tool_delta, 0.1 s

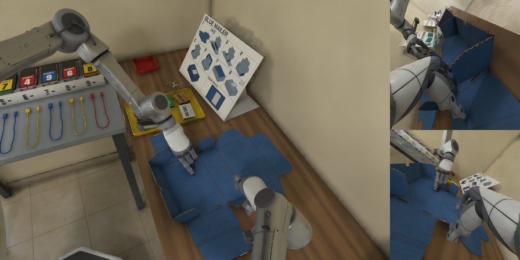R 137 731 392, -10 94 31, -31 -33 89, 23, tips 15 24 121, 17 80 124, 7 47 80, -10 44 71. L -37 780 573, 29 95 13, -48 3 88, 80, tips 9 11 133, 25 -114 134, 7 -58 134, -12 -60 131. Base. Camera 795, 0 74 68, 100 1 0

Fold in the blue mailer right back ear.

R499474516499501500494t501506501i500500500m500500500r500500500 L505504513496501501498t500500500i500503501m500498502r500501499 B500500500
